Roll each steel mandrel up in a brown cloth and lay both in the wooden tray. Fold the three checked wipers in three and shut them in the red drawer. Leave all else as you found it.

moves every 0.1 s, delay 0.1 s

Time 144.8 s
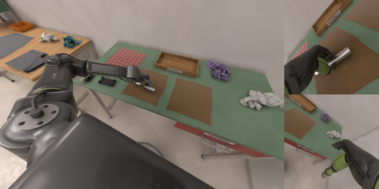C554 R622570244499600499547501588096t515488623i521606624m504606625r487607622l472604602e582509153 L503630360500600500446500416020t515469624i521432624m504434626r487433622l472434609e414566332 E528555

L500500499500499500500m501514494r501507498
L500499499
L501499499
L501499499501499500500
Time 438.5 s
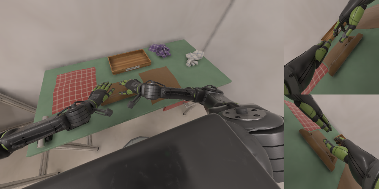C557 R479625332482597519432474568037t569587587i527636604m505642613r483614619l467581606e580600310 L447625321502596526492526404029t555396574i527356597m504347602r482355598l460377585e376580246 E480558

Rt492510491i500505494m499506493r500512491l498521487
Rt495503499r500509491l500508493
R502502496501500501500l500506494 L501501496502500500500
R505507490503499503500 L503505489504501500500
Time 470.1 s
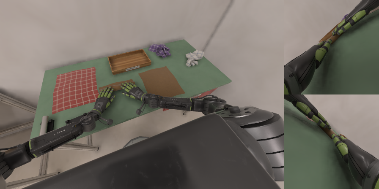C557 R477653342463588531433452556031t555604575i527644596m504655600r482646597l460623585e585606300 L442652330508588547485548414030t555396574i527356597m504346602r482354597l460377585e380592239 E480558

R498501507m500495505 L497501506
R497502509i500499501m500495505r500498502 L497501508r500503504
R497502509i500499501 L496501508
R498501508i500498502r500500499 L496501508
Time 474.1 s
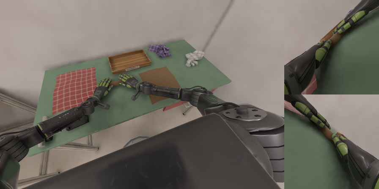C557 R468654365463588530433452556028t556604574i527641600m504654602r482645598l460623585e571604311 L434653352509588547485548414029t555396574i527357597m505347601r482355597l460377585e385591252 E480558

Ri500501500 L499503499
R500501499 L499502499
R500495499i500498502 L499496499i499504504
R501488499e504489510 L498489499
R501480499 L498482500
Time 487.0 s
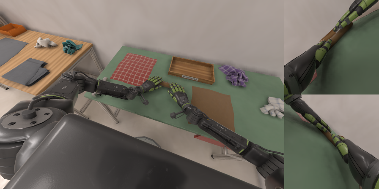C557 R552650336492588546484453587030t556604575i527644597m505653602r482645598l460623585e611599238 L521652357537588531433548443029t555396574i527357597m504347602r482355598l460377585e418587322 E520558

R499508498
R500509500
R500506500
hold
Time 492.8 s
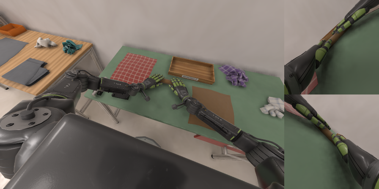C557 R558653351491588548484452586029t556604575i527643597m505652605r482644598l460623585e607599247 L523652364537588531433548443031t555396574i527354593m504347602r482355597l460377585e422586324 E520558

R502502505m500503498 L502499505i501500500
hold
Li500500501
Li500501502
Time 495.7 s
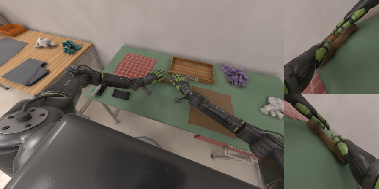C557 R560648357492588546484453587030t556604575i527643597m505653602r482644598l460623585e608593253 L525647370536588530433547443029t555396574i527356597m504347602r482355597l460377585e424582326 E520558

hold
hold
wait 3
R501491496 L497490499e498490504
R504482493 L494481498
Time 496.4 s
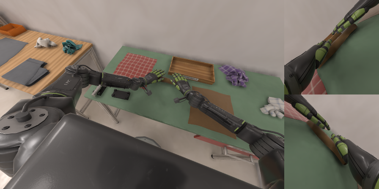C557 R560647357492588546484453587030t556604575i527644597m505653602r482644598l460623585e608593253 L525647370536588530433547443029t555396574i527357597m504347602r482355597l460377585e424582326 E520558

R506477492 L492476498
R506477493500501500500 L490477497
R506478495498503500500 L487479498498498502500
R507480496496504500500e509479505 L485480498496495503500
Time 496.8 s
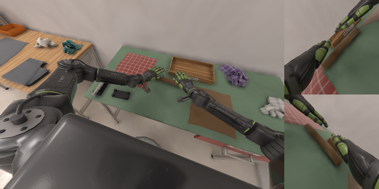C557 R562639355492588546485453587030t556604575i527644597m505653602r482644598l460623585e613587251 L522638370536588530433547443029t555396574i527357597m504347602r482355597l460377585e420574328 E520558

R507480496495505499500e508477507 L484481498495493504500
R508481496494507499500 L481482497495493505500
R507481496494507499500 L478482496494493506500
R506482496494507499500 L475482496494492506500e491472500
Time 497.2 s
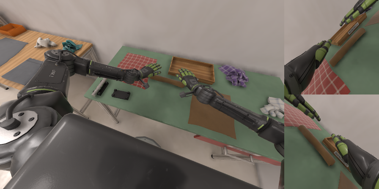C557 R566631353496591540492460591030t555604575i527644597m505653602r482644598l460623585e617579252 L515631369528592527436539434029t555396574i527357597m504347601r482355597l460377585e415564329 E520558

R506483497493507499500 L473484496494492505500e488475497
R507485498493506498500 L471486497495493505500e485478494
R506487499494506499500 L470487497495493505500
R505490499495507499500 L470490497495493505500
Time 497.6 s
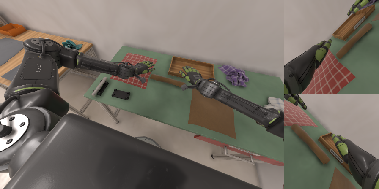C557 R569625352501595532500468595030t555604575i527644597m505653602r482644598l460623585e618572255 L504625368519596523441530425029t555396574i527357597m504347601r482355597l460377585e409553327 E520558

R504492499495506499500 L470493497495494505500
R504493499495505499500 L471494497495494505500
R504495500495505499500 L473495497495495504500
R503497500496504499500 L477497497496496503500
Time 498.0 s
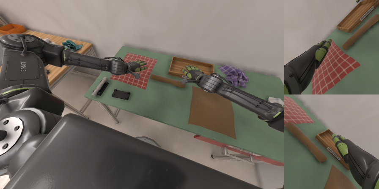C557 R572621352505597523509476597030t555604575i527644597m505653602r482644598l460623585e617569258 L489621367509598516447518417029t555396574i527357597m504347601r482355597l460377585e402548322 E520558

R502498500 L486498497498497502500
R501499499500501500500
hold
hold
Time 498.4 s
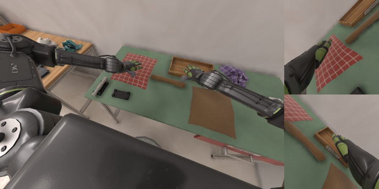C557 R573621352507598519512480597030t555604575i527644597m505653602r482644598l460623585e617569260 L482621366506599513451514414029t555396574i527357597m504347601r482355597l460377585e398547319 E520558

hold
Rt510492504i499495506m500498502r500499502
Rt523468520i499485515m500487511r501478517l500492507 L500499499
Rt514438537i498476520m501475518r504426518l505460519
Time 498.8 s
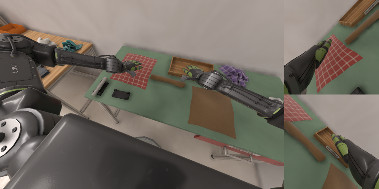C557 R573621352507598520513480597030t556604575i527644597m505653602r482644598l460623585e617569260 L482621366505599513451514414029t555396574i527357597m504347601r482355597l460377585e398547319 E520558

Rt479416544i498470520m502463518r507403482l515426502
Rt441416529m501467512r507428453l517430468
Rt451450512i499487506r503472454l504461458
Rt468474499r501496479l506491475
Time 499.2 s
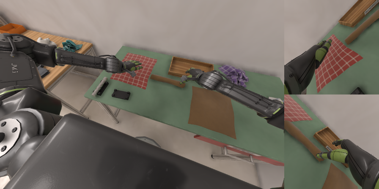C557 R573621352507598520513480597073t561529620i524614620m506619623r488552601l473561598e617569260 L482621366505599513451514414029t555396574i527357597m504347601r482355597l460377585e398547319 E520558

Rt488489497m500498500r500500492l504500494
Rl502500496
E492500
Rl501500498 E469500
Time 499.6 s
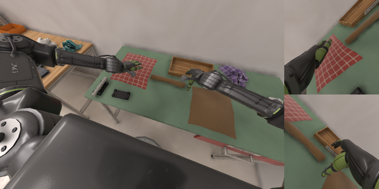C557 R573621352507598520513480597096t516489623i524606624m506606625r490540566l478538562e617569260 L482621366505599513451514414029t555396574i527357597m504347601r482355597l460377585e398547319 E520558

Rl501500499 E436500
E405500
E387500
E386500
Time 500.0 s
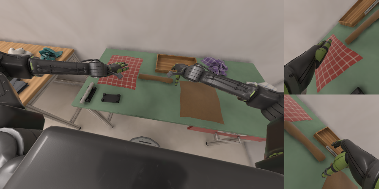C557 R545621365503598521491480598096t515488623i524606624m506606625r490540566l479539560e608569285 L454621359502599514470514405029t555396574i527357597m504347601r482355597l460377585e382547296 E507558

E404500
E437500
hold
hold
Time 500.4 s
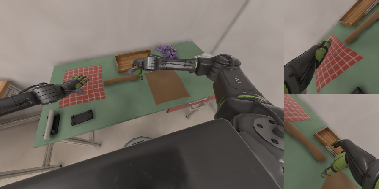C557 R486621373494598520451480585096t515488623i524606624m506606625r490540566l479539559e577569327 L406621330496599513513514402029t555396574i527357597m504347601r482355597l460377585e367547242 E483558

hold
hold
hold
hold
R495499499499501500500t500503501i500495501m500497500
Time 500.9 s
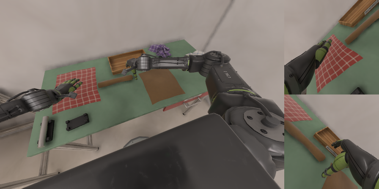C557 R480621373493598520448480583096t515488623i524606624m506606625r490540566l479539559e573569330 L402621326496599513517514402029t555396574i527357597m504347601r482355597l460377585e367547236 E480558

R489499499498502500500t500512501i500483501m500488500
R486499499498502499500m500488500
R485499498498502499500t499512500i500488500m500488500e481498506
R484500498498503500500t499507500i500499500m500499500 Le501497503
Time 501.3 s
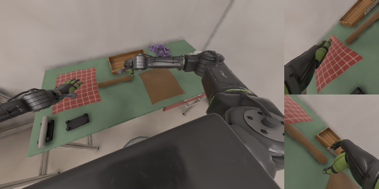C557 R476621372494598517449482584081t516498625i524591625m506596625r490540566l479539559e568569332 L402621326496599513517514402029t555396574i527357597m504347601r482355597l460377585e367547236 E480558

R484500498498503500500t500509501i500494501m500495500l500501499
R483500498498503500500t500504500i500498500m500495500l500501500
R483501499498503499500
R483502498497503499500t500505500i500498500
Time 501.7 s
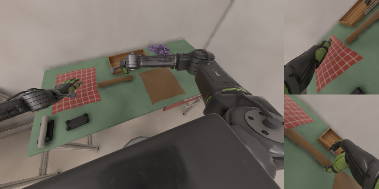C557 R469621372495599514453485587065t515507625i524585626m506589625r490540566l479539559e560569333 L402620326496599513517514402029t555396574i527356597m504347601r482355597l460377585e367545236 E480558

R483502498497503500500t500500499i500501500
R484502498497503500500t500499500
R485503498497503499500
R486504499498503499500
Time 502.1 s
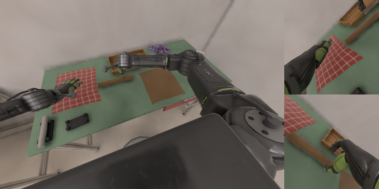C557 R460622371497600509457490590064t515508624i524586625m506587625r490540566l479539559e551570334 L402620325496599513517514402029t555396574i527356597m504347601r482355597l460377585e368545236 E480558

R486504499498504500500
R486505498497504500500
R487506498497504500500e479499498
R488508499497504499500e479500497
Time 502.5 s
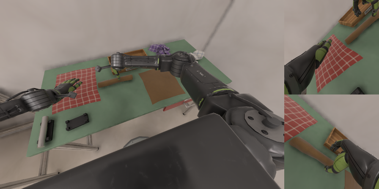C557 R454625371498600506462494592064t515507624i524586625m506587625r490540566l479539559e542571333 L402620325496599513517514402029t555396574i527357597m504347601r482355597l460377585e368545236 E480558

R488511499497504499500
R491514498497504499500
R496514499498503500500
R499514500499502500500
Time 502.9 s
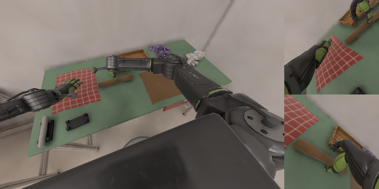C557 R449631370500600500468500595064t515507624i524586625m506587625r490540566l479539559e534573332 L402621325496599513517514402029t555396574i527357597m504347601r482355597l460377585e368546236 E480558

R501514500
R501512499
R502512499
R502512499
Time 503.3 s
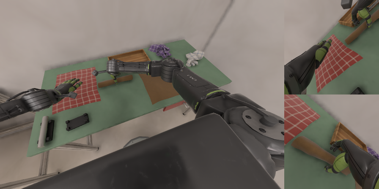C557 R448637370500600500469500595064t515507624i524586625m506587625r490540566l479539559e532576330 L402621325496599513517514402029t555396574i527357597m504347601r482355597l460377585e368545236 E480558

R501510500
R501505500
hold
hold
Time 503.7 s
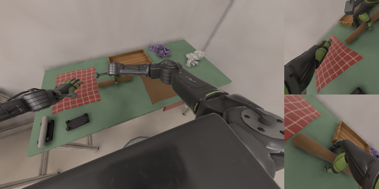C557 R449641370500600500469500595064t515507624i524586625m506587625r490540566l479539559e531578329 L402621325496599513517514402029t555396574i527357597m504347601r482355597l460377585e368545236 E480558

R501499499
Rt500505500i500495500m500495500
R501499499501500500500
R502499500i500495500m500495500
R502499500502500501500t500504500i500495500m500495500
R502499500t500504500i500495500m500495500
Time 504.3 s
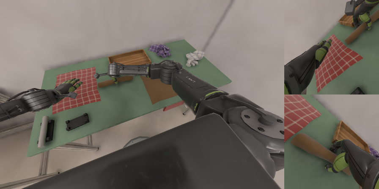C557 R448641370500600501469499595056t515511625i524582625m506583625r490540566l479539559e531578329 L402621325496599513517514402029t555396574i527357597m504347601r482355597l460377585e368546236 E480558

Rt500504500i500495500m500495500
Rt500504500i500495500m500495500
Rt500504500i500495500m501495500
Rt500504500i500495500m501495500
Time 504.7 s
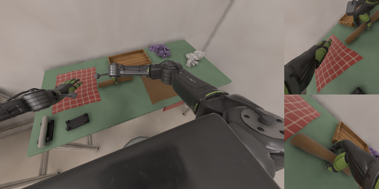C557 R449641371499600502469498595046t515516625i524576625m506576625r490540566l479539559e532579329 L402621325496599513517514402029t555396574i527357597m504347601r482355597l460377585e368546236 E480558

Rt500504500i500495500m500495500
Rt500505500i500495500m500494500
Rt500505500i500495500m500494500
Rt500505500i500494500m500494500
